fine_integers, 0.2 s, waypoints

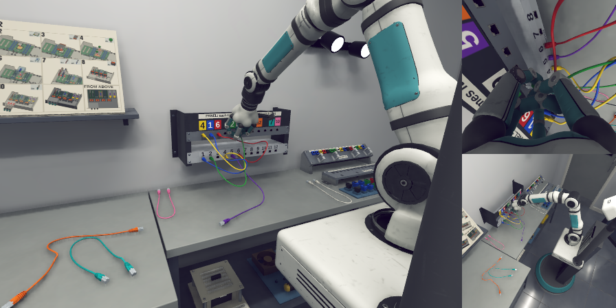R 715 21 1117, 58 -4 -82, -21 96 -19, 10, tips 0 -3 139, -14 4 115, 5 14 140, -12 17 142, 21 7 90. Base. Camera -144 447 1308, 87 -40 -27, -41 -91 2
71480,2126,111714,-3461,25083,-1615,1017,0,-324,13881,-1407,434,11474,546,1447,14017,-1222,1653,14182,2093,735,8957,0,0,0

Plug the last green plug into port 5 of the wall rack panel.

72381,2083,111586,-3400,24827,-1571,0,0,1261,12437,-1872,654,10718,524,372,13489,-890,428,13572,2039,606,9347,30,7,-1
